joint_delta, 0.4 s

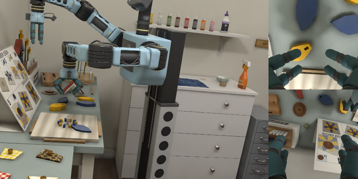R joints 127 23 -115 64 -56 98 126, 545 -163 1152, 0 0 -100, 0 100 0, 112, tips 19 -66 131, 19 66 131, -19 66 131, -19 -66 131. L joints 92 21 -95 104 -89 86 -104, 404 11 924, -1 1 -100, -99 13 1, 42, tips 19 29 114, 19 -29 113, -19 -30 114, -19 29 114. Torso joints 677. Base. Camera 632 1396 1355, -37 -89 -26, -93 35 12

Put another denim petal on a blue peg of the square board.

L455308482311473468350501t500500500i500499501m500500500r500500500
